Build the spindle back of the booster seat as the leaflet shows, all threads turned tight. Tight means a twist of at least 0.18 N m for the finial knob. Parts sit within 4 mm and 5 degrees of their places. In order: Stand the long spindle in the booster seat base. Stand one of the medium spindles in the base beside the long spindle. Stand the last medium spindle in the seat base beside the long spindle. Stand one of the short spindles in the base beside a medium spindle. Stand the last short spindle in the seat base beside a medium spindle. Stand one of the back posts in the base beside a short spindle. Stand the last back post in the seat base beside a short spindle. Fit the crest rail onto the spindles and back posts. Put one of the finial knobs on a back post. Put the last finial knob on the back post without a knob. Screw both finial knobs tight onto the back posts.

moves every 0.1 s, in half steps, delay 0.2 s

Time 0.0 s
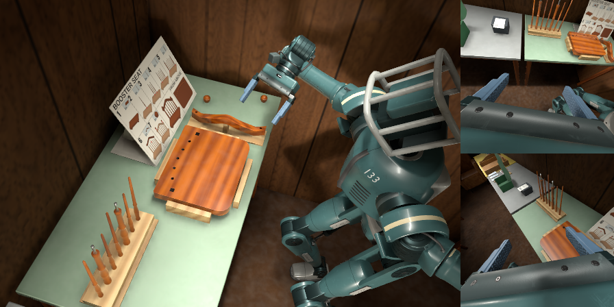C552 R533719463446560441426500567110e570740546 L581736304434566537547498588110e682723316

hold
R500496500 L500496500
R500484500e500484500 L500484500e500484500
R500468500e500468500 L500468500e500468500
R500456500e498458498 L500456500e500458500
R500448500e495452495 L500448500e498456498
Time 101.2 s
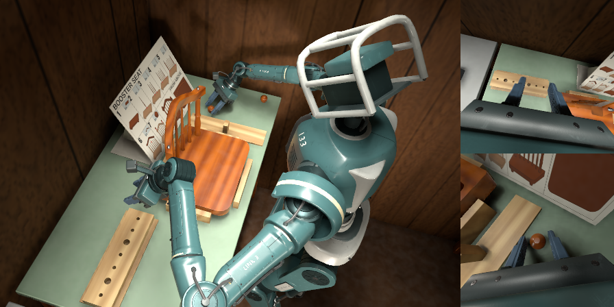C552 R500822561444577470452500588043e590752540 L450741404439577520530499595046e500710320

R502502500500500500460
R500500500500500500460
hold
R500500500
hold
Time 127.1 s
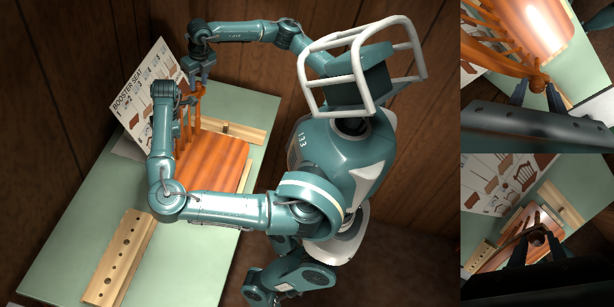C552 R489747517500600500569500572038e559706539 L470747452500600500545500411038e478706378

R500500500500384498500 L500500500500382500500
R500500500500382498500 L500500500500382500500
R500500500500380500500 L500500500502382500500
R500500500500382500500 L500500500502382500500
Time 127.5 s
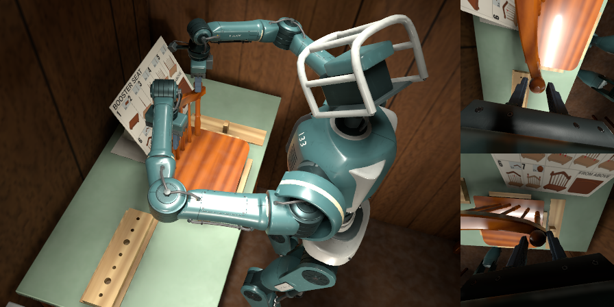C552 R489747517500600500488500599038e559706539 L470747452500600499598500478038e478705378

R500500500502384500500 L500500500500382498500
R500500500502384500500 L500500500500382498500
R500500500500382500500 L500500500500382500500
R500500500500380500500 L500500500500382500500
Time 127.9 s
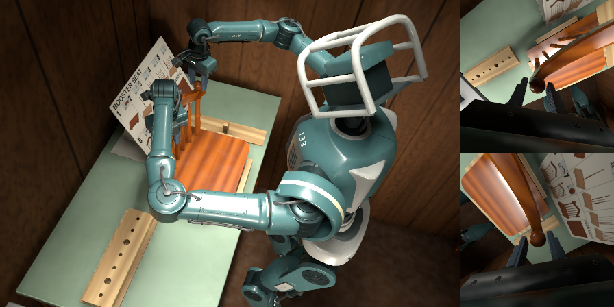C552 R489747516500600500415500552038e559706539 L470747452500600500578500563038e478705377

R500500500500382498500 L500500500500382500500
R500500500502380498500 L500500500498380500500e502490502
R500500500502380500500e498494500 L500500500500380498500
R500500500500380500500 L500500500500380498500
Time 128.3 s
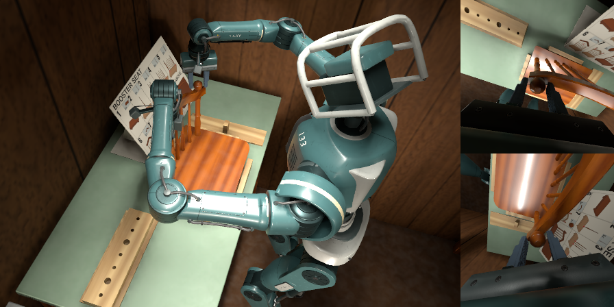C552 R489747517500600500406500467038e559706539 L470747452500600500500500600038e478705377

R500500500500382500500 L500500500500382500500
R500504500500384498500 L500502500500384500500
R500500500502390498486 L500500502500388500487
R500498500500430500500 L500500500500430500500
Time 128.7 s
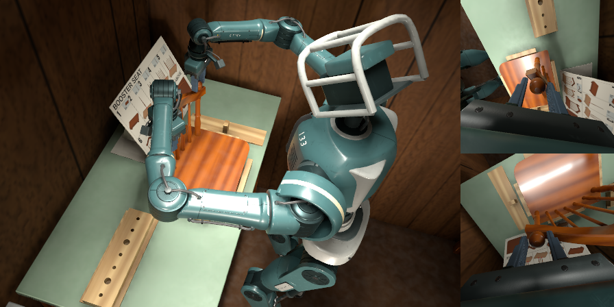C552 R489747516500600500467500406038e560705539 L470747452500600500422500563038e478702377

R500500500500476500500 L500500500500476500500
hold
hold
R500500500500500500494 L500500500500502498493
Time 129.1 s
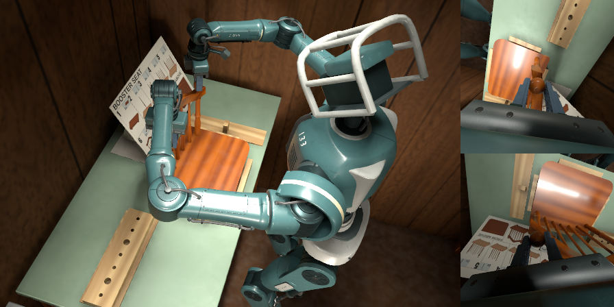C552 R489747517500600500520500402029e559705539 L470747452499600500401499514029e478702377

L500500500500500500504
L502500500500500500500
hold
L500500500
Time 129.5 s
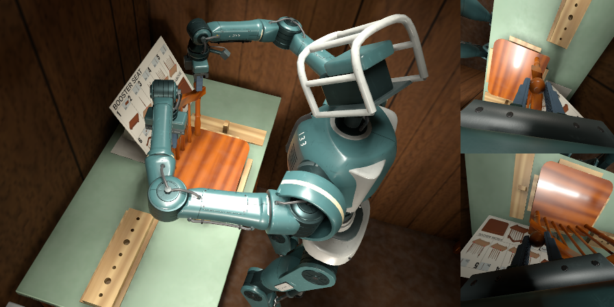C552 R489747516500600500520500402028e559705539 L470747452500600500401500514029e478702377

hold
hold
R500500500500550500500 L500500500500550500500
R500500500500600500500 L500500500500600500500
R500500500500618500500 L500500500500618500500
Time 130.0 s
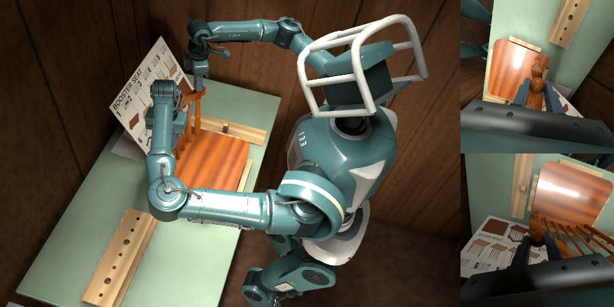C552 R489747517500600500515500401028e559705539 L470747452500600500402500518029e478702377

R500500500500618502500 L500500500500616500500
R500500500500618502500 L500500500500618500500
R500500500498618500500 L500500500500618502500
R500500500498618500500 L500500500500620502500
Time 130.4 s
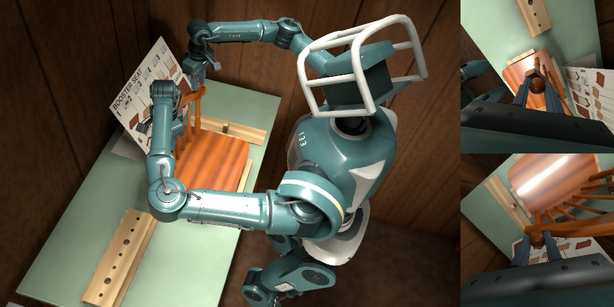C552 R489747516500600501433500425028e559706539 L470747452500600500452500587029e478703377

R500500500500618502500 L500500500500618502500
R500500500500620502500 L500500500500620500500
R500500500498620502500 L500500500500620500500
R500500500498618502500 L500500500500618502500
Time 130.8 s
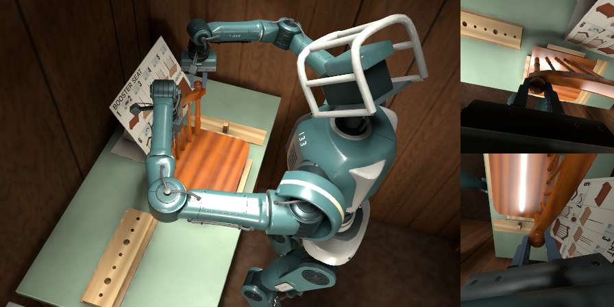C552 R489747516500600501400500505028e559706539 L470747452500600500538500592029e478704377

R500500500500618500500e502494500 L500500498500618502500
R500500500500618500500 L500500498500616500500
R500500500500620502500 L498500500500620500500
R500500500500618502500 L498500500500620500500
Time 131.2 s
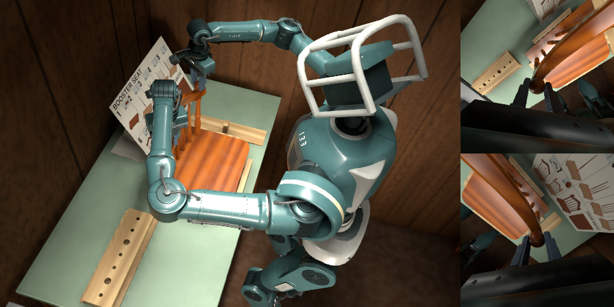C552 R489747517500600500442500581028e559706539 L470748452500600500596500528029e478705378

R500500500498618500500 L500500500500618502500
R500500500498618500500 L500500500502618502500
R500500500500620502500 L500500500502620500500
R500500500500618502500 L500500500502618500500
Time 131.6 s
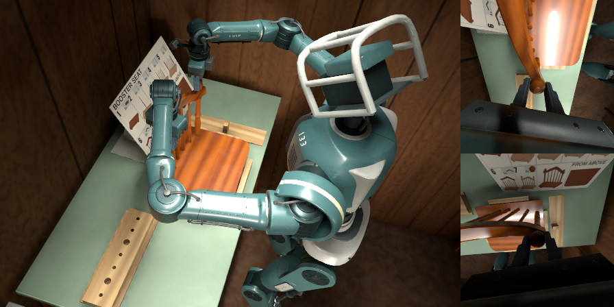C552 R489747517500600500527500596028e559706539 L470748452500600500582500442029e478706378

R500500500498620500500 L500500500502620502500
R498500500498618500500 L500500500500618502500
R500500498500618502500 L500500502500618500500
R500500498500620502500 L500500502500620500500
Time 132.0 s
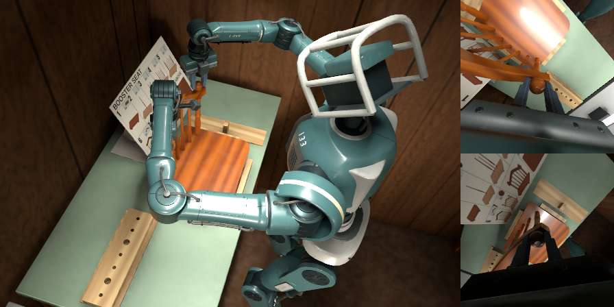C552 R489747517500600500592500539028e559706539 L470748452500600500506500400029e478706378

R500500500498618502500e504494503 L500500500502618500500
R498500500498618502500 L500500500502618500500
R500500500500610502510 L500500500500610500510
R500500500500570500500 L500500500500570500509
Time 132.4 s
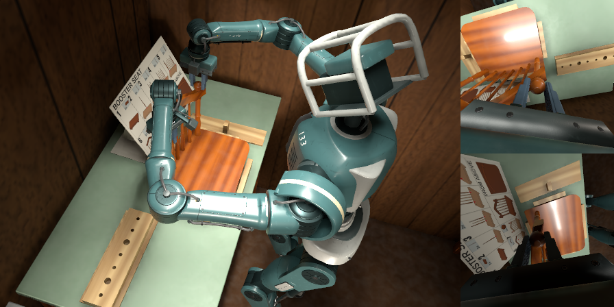C552 R489747517500600500588500453028e559706539 L470748452500600500426500433029e478706378

R500500500500526500500
L500500500500504500500
hold
hold
